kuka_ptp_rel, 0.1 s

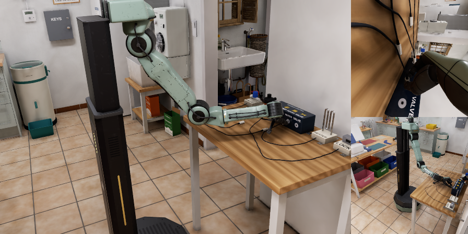R joints 28 30 67 61 -78 -141, 768 -140 46, 81 3 -58, -2 100 3, 2, tips 19 41 148, 22 71 149, 9 54 76, -13 51 67. Torso joints 663. Base. Camera -312 -1353 753, 34 86 -39, 92 -39 -5

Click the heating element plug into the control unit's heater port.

PTP_REL {A1 -0.02, A2 0.18, A3 -0.32, A4 0.01, A5 0.07, A6 -0.09}
GRIP(0.0)
